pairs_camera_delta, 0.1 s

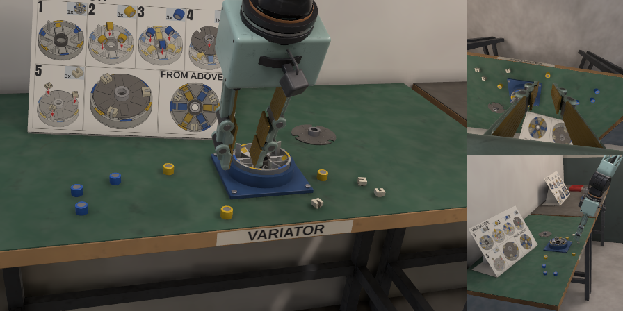R 13 -7 848, -16 65 74, -96 6 -26, 38. Camera 529, 7 -88 -47

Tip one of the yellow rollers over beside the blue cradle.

position x=-1 y=+17 z=+9 rotation rx=+0.0 ry=-0.1 rz=+0.0
